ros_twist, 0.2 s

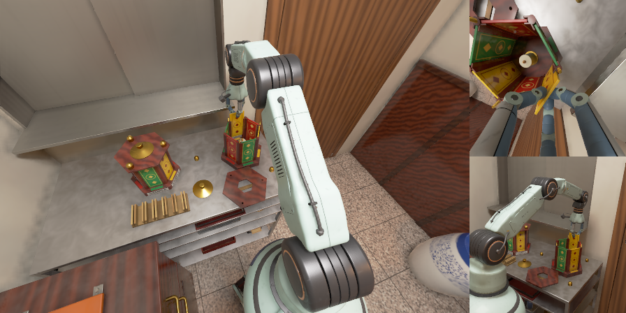R 597 -228 210, -6 2 -100, 96 -26 -6, 1, tips 0 -10 147, 6 5 145, -5 5 146. Base. Head -34 51. Camera 32 168 756, 52 -35 -78, -56 -83 0

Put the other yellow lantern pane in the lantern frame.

twist: {linear: {x: 0.000, y: 0.000, z: -0.113}, angular: {x: 0.00, y: 0.00, z: 0.00}}
gripper: {position: 0.002}
thumb: {thumb_x: 0.000, thumb_y: 0.000, thumb_z: 0.000}
index: {index_x: 0.000, index_y: 0.000, index_z: 0.000}
middle: {middle_x: 0.000, middle_y: 0.000, middle_z: 0.000}
cmd_vel: {linear: {x: 0.000, y: 0.000}, angular: {z: 0.00}}
head: {pan: 0.00, tilt: 0.00}
